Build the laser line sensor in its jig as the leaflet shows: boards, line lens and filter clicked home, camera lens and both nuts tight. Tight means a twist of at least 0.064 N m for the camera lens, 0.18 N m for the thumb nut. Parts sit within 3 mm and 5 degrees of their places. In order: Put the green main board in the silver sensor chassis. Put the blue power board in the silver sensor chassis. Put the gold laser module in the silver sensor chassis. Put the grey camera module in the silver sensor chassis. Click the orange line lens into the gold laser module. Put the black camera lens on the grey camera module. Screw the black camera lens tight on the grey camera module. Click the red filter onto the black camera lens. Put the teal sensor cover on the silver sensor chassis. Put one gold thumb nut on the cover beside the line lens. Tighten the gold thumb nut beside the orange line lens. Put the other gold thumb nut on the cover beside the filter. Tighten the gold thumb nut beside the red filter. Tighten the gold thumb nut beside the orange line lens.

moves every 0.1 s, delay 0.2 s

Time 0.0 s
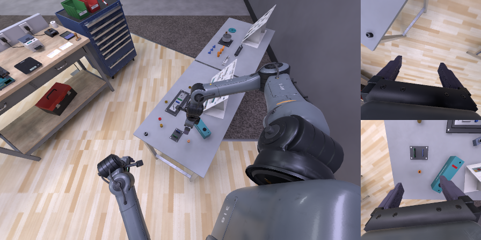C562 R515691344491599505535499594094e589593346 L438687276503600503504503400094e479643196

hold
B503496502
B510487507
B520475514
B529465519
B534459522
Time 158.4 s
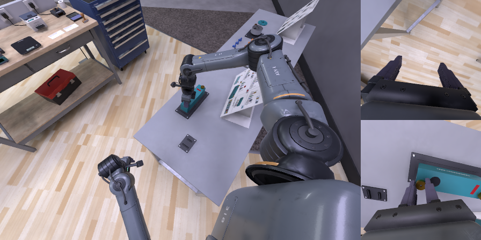C562 R508684375500600500536500593025e568579355 L434693275503600503505503400094e477648195

R500500500500557500500
R500500500500557500500
R500500500500557500500e500500500
R500500500500557499500
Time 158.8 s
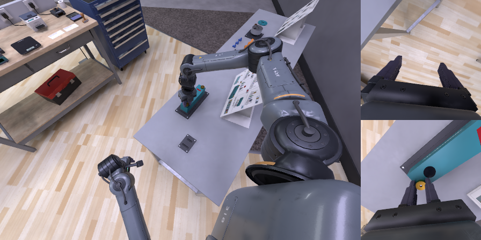C562 R508684375500600500595500532025e569581355 L434692275503600503505503400094e477648195

R500500499500556499500
R500500499500557500500
R500500499500557500500
R500500500500557500500
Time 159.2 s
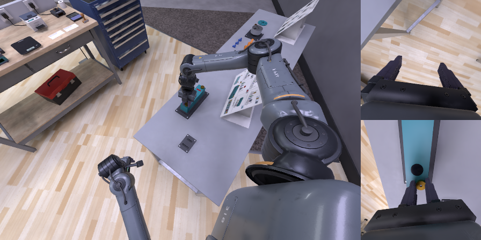C562 R508684375500600500586500449025e569582354 L434693275503600503505503400094e477648195

R499500500500557500500e500500500
R499500500500557500500
R499500500500557500500
R500500500500557500500
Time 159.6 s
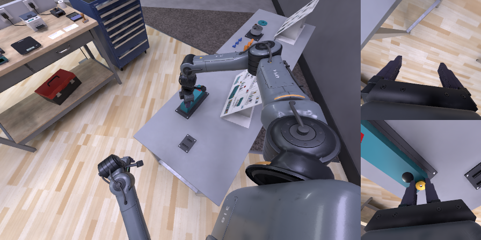C562 R508684375500600500515500401025e570583354 L434693275503600503505503400094e477648195

R500500500500557500510
R500500500500557500509
R499500500500552500500
R500500500500532500500
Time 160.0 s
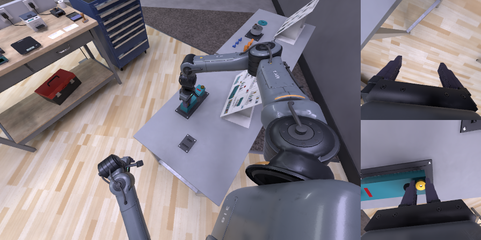C562 R508684375500600500434500425025e570584354 L434693275503600503505503400094e477648196

R500500500500511500500
hold
hold
hold
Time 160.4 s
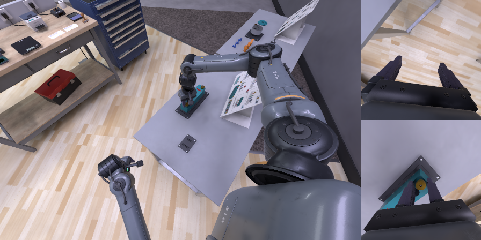C562 R508684375500600500406500467034e571585354 L434693275503600503505503400094e477648196

hold
R500500500500476500500e498496501
R500500500500452500500
R500500500500444500500
R501500500500443500500
R500499500500443500500
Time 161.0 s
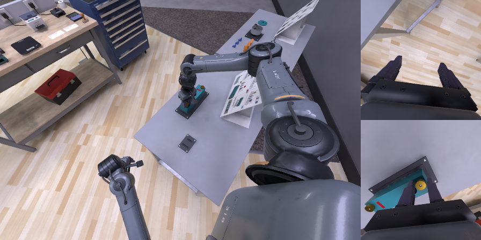C562 R508684375500600500424499435034e570584354 L434693275503600503505503400094e477648196

R500500500500443500500
R500501500500443500500e498496501
R500500500500443500500
R500499500500443500500
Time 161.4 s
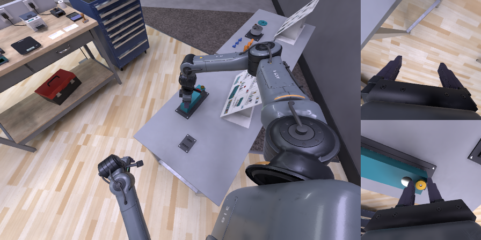C562 R508684375500600500501500400034e570584354 L434693275503600503505503400094e477648196

R500500500500443500500
R500500500500443500500
R500500500500443500500e498495501
R500500500500443500500
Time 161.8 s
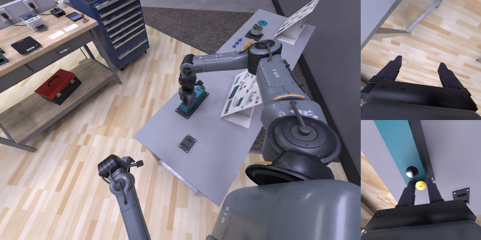C562 R508684375500600500577500437034e569582354 L434693275503600503505503400094e477648195

R500500500500443500500
R500500500500444500500
R500500500500444500500
R500500501500443500500
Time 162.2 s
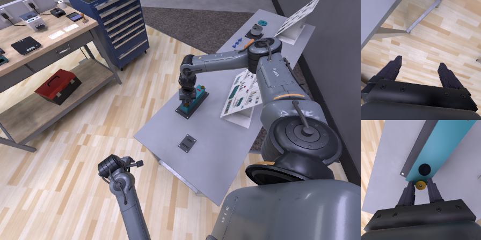C562 R508684375501600500598499519034e569581355 L434693275503600503505503400094e477648195

R500500501500443500500e498496501
R500500500500443500500
R500499500500444500500
R500500500499444500500
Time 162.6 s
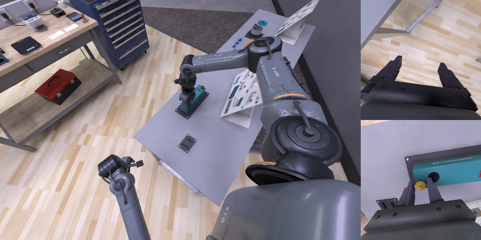C562 R508684375500600501549499587034e568580355 L434693275503600503505503400094e477648196

R500500500499443500500
R500500500500443500500e498495501
R500500500500451500482
R500500500500491500500
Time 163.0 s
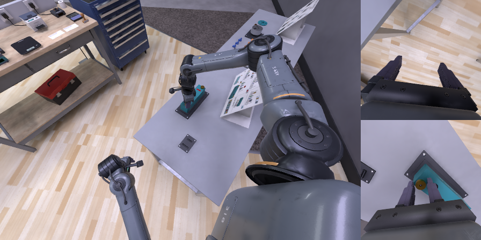C562 R508684375500600500465500593034e568579355 L434693275503600503505503400094e477648196

R500500500500535500500
R500500500500554500500
R500500500500557500500
R500500500500556500500
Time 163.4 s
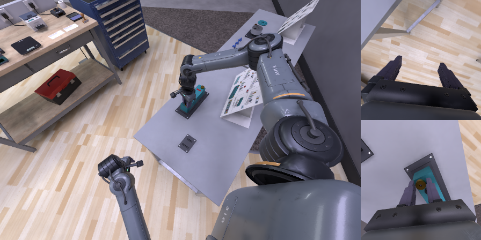C562 R508684375500600500451500587025e568578355 L434693275503600503505503400094e477648195

R500500500501556500500e500500500
R500500500501557500500
R500500500500557500500
R500500500500557500500
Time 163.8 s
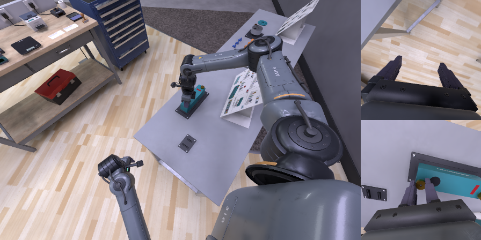C562 R508684375500600500535500594025e569579355 L434693275503600503505503400094e477648196

R500500500500557500500
R500500500500557500500
R500500500500557500500
R500500500500557500500e500501500
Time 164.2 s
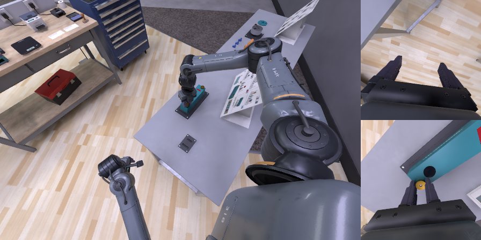C562 R508684375500600500594500533025e569581355 L434693275503600503505503400094e477648196

R500500500500557499500
R500500500500557499500
R500500500500557500500
R500500500500557500500
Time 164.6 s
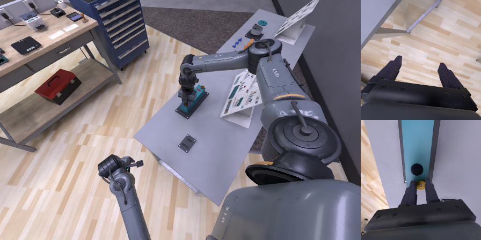C562 R508684375500600500586500448025e569582354 L434693275503600503505503400094e477648196

R500500500500556500500e501499500
R500500500500556500500
R500500500500557500500
R500500500500558500500
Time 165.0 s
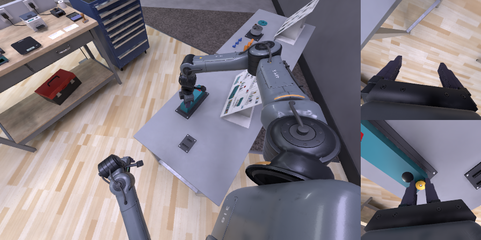C562 R508684375500600500516500401025e570583354 L434693275503600503505503400094e477648196

R500500500500557500510
R500500500500556500509
R500500500500553500500
R500500500500533500500
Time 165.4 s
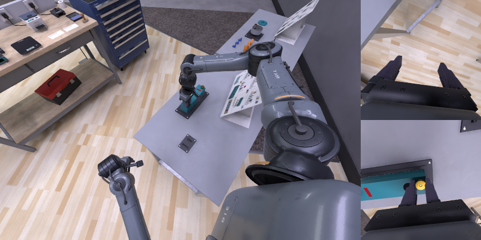C562 R508684375500600500434499425025e570584354 L434693275503600503505503400094e477648196

R500500500500511500500
hold
hold
hold
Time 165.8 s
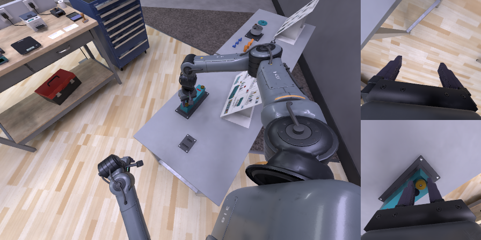C562 R508684375499600500406499467034e571585354 L434693275503600503505503400094e477648195

hold
R500500500500476500500e498496501
R500500500500452500500
R500500500500444500500
R500500500500443500500
R500500500500443500500
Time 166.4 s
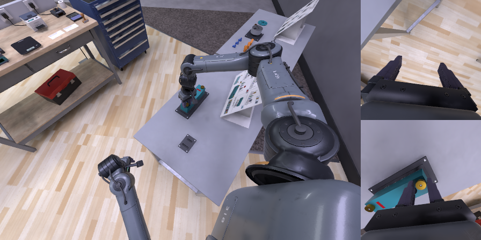C562 R508684375499600500424499435034e570584354 L434693275503600503505503400094e477648196

R500500500500443500500
R500500500500443500500e498496501
R500500500500443500500
R500500500500443500500
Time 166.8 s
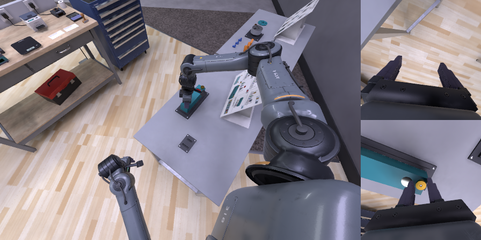C562 R508685375500600499501499400034e570584354 L434693275503600503505503400094e477648196

R500500500500443500500
R500500500500443500500
R500500500500444500500e498495501
R500500500500443500500
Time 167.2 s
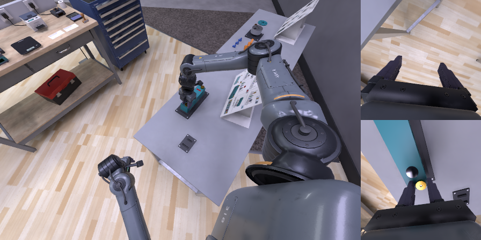C562 R508684375500600500577499437034e569582354 L434693275503600503505503400094e477648196

R500500500500443500500
R500500500500443500500
R500500500500444501500
R500500500500444501500
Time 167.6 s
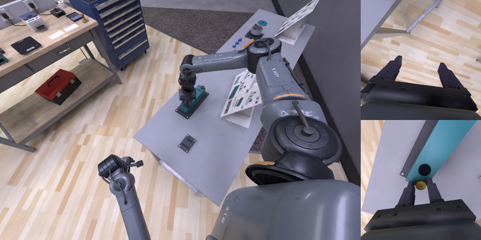C562 R508685375501600500598499519034e569581355 L434693275503600503505503400094e477648195

R500500500500443500500e498495501
R500500500500443500500
R499499500500443500500
R501500500500444500500
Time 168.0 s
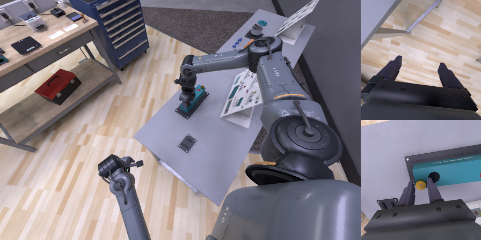C562 R508685375500600500549500587034e568580355 L434693275503600503505503400094e477648196

R500500500500443500500
R500500500500443500500
R499500500500451500482
R500500500500492500500e498497501
